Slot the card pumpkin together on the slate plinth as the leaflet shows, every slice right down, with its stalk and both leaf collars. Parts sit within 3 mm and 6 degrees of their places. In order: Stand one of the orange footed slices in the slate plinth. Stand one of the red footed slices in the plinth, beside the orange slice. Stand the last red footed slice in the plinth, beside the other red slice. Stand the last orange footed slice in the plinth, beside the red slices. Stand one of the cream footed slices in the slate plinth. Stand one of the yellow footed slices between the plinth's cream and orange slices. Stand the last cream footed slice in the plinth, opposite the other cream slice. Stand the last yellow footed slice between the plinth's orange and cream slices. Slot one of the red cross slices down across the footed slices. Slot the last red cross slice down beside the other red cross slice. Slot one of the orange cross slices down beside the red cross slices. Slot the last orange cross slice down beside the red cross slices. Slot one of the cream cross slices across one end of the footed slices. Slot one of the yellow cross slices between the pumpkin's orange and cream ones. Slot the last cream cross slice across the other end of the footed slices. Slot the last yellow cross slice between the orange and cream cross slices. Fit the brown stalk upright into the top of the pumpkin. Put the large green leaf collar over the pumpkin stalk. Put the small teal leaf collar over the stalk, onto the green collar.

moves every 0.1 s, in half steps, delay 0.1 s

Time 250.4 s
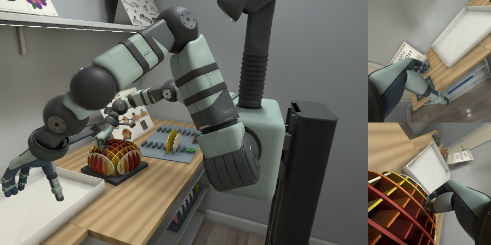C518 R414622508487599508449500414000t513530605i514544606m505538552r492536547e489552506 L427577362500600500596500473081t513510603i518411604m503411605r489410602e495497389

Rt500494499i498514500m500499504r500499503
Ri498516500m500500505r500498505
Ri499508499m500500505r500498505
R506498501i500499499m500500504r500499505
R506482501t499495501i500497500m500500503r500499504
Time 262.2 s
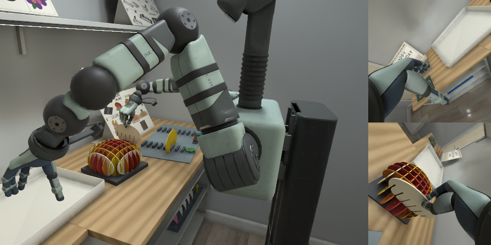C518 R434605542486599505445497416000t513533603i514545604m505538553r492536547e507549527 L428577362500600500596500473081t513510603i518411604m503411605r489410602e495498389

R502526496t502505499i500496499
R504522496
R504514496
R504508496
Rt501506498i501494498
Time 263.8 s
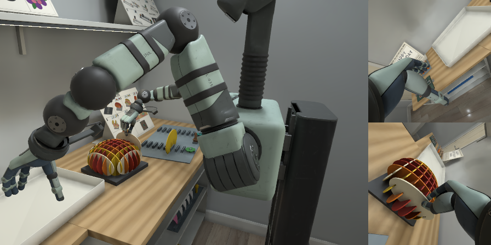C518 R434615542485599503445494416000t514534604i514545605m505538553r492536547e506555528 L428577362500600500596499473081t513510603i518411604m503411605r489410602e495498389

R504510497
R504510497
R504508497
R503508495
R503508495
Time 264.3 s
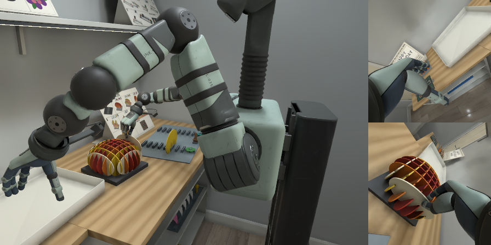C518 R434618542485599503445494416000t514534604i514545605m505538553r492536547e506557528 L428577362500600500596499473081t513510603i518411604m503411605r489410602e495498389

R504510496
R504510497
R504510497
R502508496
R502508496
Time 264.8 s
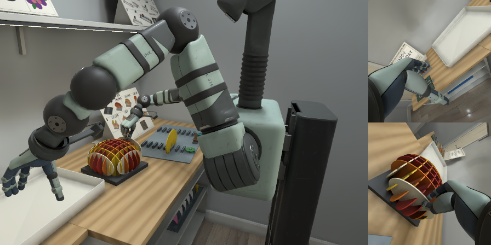C518 R434622542485599503445494416000t513534604i514545605m505538553r492536547e506559528 L428577362500600500596500473081t513510603i518411604m503411605r489410602e495498389

R504508496
R504508496
R503508495
R502508496
R504508497
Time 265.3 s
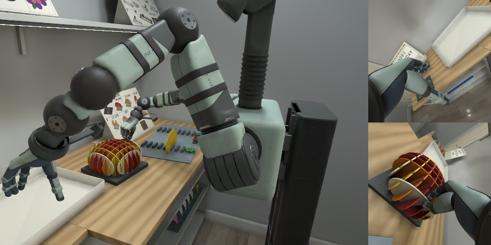C518 R434624542485599503446494416000t513534604i514545605m505538553r492536547e506560528 L428577362500600500596500473081t513510603i518411604m503411605r489410602e495498389

R504508497
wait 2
Rt501505498
Rt500502499i500498499
Rt500499500i500501500
hold
Rt500499500i500501500
Ri500501500
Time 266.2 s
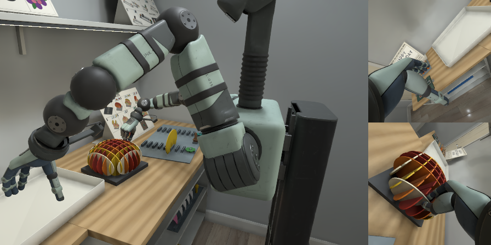C518 R434626542485599503446494416000t513532604i514547605m505538553r492536547e506562528 L428577362500600500596500473081t513510603i518411604m503411605r489410602e495498389

R503492495t500498500i499502500
R504474496
R504454497t500498500m500500501r500499501
R504440497t500498500i500502500m500500502r500499504
R505434498500502500500t500497501i500503501m500499506r500498505
R513438518500512500500m500499504r500498505
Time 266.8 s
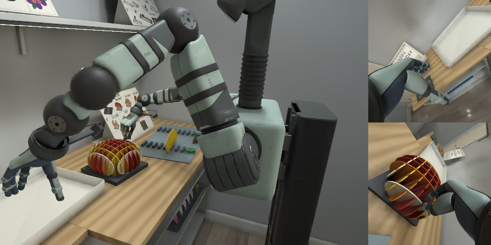C518 R434616542485599503445494416001t513530604i513549605m506538554r492535549e507554528 L428577362500600500596500473081t513510603i518411604m503411605r489410602e495498389

R525448539503524499500m500499506r500499504
R545468562503538499500m500500505r500500503
R562486573501550498500e530422497
R580498573501558498500
R590498567504560497500r500500501
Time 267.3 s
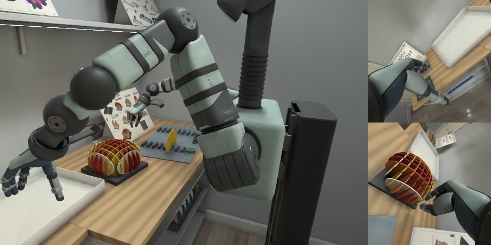C518 R444607557488599508422495438004t513527605i513551606m506537562r492534555e514535528 L428577362500600499596500473081t513510603i518411604m503411605r489410602e494497389

R595498561504560497500
R597498553504560497500
R598498551502560496500
R598498551502558496500
R596502550502556496500
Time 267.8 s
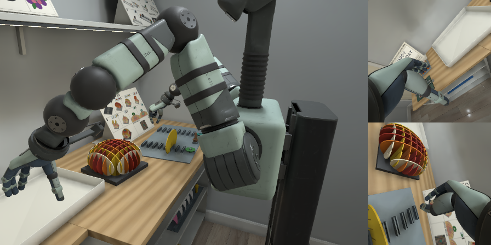C518 R470607573496599515401498488004t513527605i513551606m506537562r492534555e522519524 L428577362500600500596499473081t513510603i518411604m503411605r489410602e494497389

R590510547500554496500
R569532536500542496500
R543552521501526498500
R520556510501512498500
R506546501
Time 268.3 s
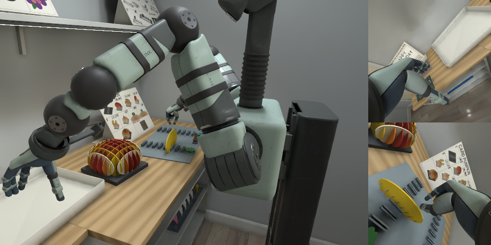C518 R488615583505599516403500525004t513527605i513551606m506537562r492534555e524521526 L428577362500600500596500473081t513510603i518411604m503411605r489410602e494497389

R502524496
R502506496
hold
hold
hold
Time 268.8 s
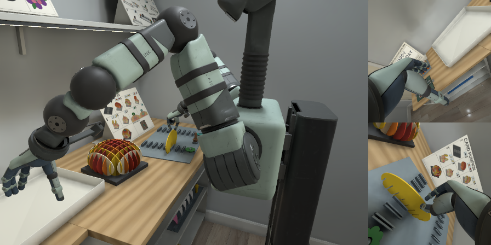C518 R488620584505599516403501526004t513527605i513551606m506537562r492534555e523523527 L428577362500600500596500473081t513510603i518411604m503411605r489410602e494497389

hold
hold
R498498499
hold
hold
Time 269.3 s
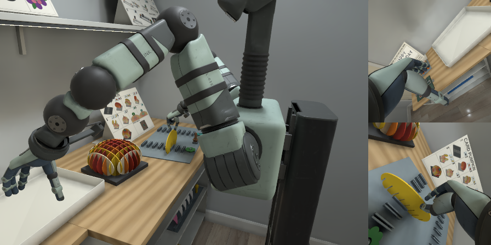C518 R488620584505599516403501525004t513527605i513551606m506537562r492534555e523523527 L428577362500600499596500473081t513510603i518411604m503411605r489410602e494497389

hold
R498508499501500498500
R496520500500500496500t500502500i500498500
R496524498
R499522497
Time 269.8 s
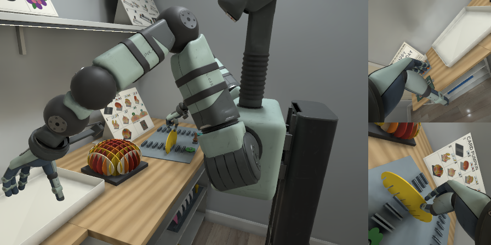C518 R487624584507599516403503525002t513529605i513550606m506537562r492534555e521526528 L428577362500600500596500473081t513510603i518411604m503411605r489410602e494497389

R501512498500500500500
hold
hold
Rt500502500i500497500
Rt499505500i500494500
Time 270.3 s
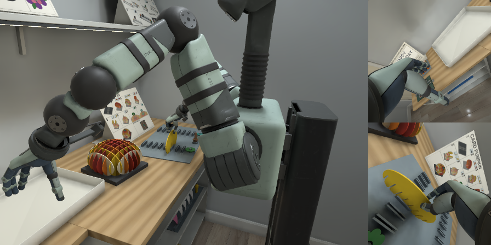C518 R487626584507599515403503526001t513530605i513549606m506537562r492534555e521527529 L428577362500600500596500473081t513510603i518411604m503411605r489410602e494497389

Ri501494500
Rt500505500i501494499
Rt501502499
Rt501507497i501492497m500500499r500500499
Rt501510496i502490496m500500497r500500497
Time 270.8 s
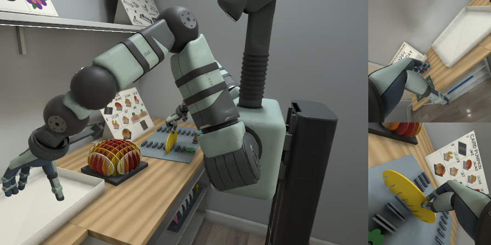C518 R487626584507599515403503525000t513532605i514544606m506537562r492534555e521527529 L428577362500600500596500473081t513510603i518411604m503411605r489410602e494497389

hold
Rm500500497
R502494496i501491497m500500497r500500498
R501476494r500500498
R499456488
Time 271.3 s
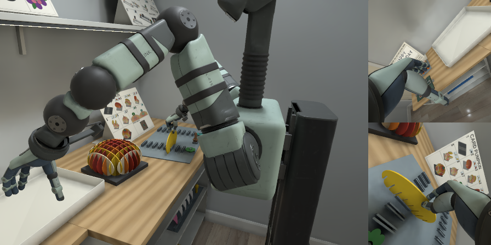C518 R487624584507599515403503526000t513533604i515544606m506537557r492534551e521526528 L428577362500600499596499473081t513510603i518411604m503411605r489410602e494497389

R492440467m500500497r500500498
R487432445
R485428428
R485428423t502509497m500500498r500501498
R483430422
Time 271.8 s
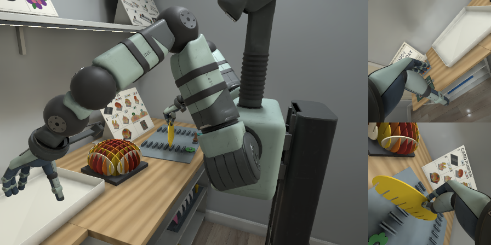C518 R484609572507598516403503525000t512533604i514544606m506537554r492534550e520514517 L428577362500600499596499473081t513510603i518411604m503411605r489410602e494497389

R483432422
R483434422
R484434425m500501499r500501499
R487444436
R491458451
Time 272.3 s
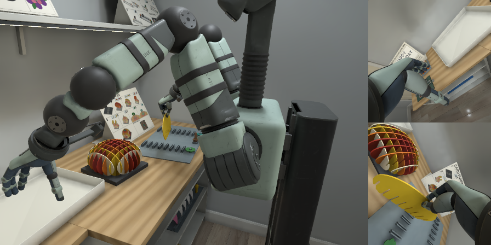C518 R479590551507598516403503526000t513533604i514544606m506538553r492535547e522498492 L428577362500600500596500473081t513510603i518411604m503411605r489410602e494497389

R495476473
hold
hold
hold
hold
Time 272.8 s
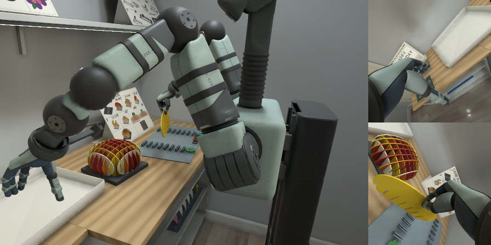C518 R478588548507599515403503526000t513533604i514544606m506538552r492536547e523496488 L427577362500600499596499473081t513510603i518411604m503411605r489410602e494497389

hold
R504498497
hold
hold
hold
R483498507500488500500
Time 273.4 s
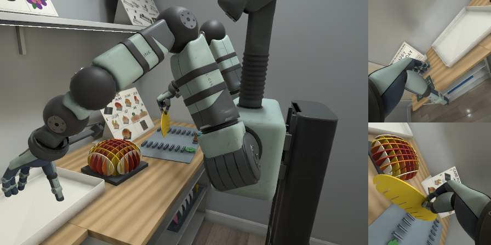C518 R478588547507599515403503526000t513533604i514544606m506538552r492536547e523496488 L428577362500600500596500473081t513510603i518411604m503411605r489410602e494497389

R462498517501476503500
R439498528499462506500
R424500532498450508500t503509497r500501500
R416500525498444508500
R416498512498442508500
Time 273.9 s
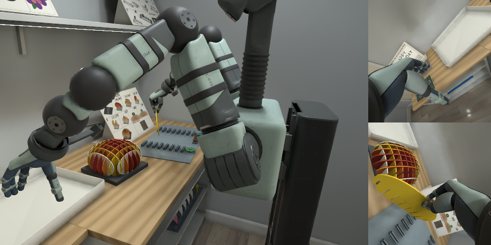C518 R463588553499599516400500494000t513533604i514544606m506538552r492536547e520504505 L427577362500600500596500473081t513510603i518411604m503411605r489410602e494497389

R418496490497442510500
R421496474496442509500
R426496456496442507500
R430498443495442506500
R437502433495446506500
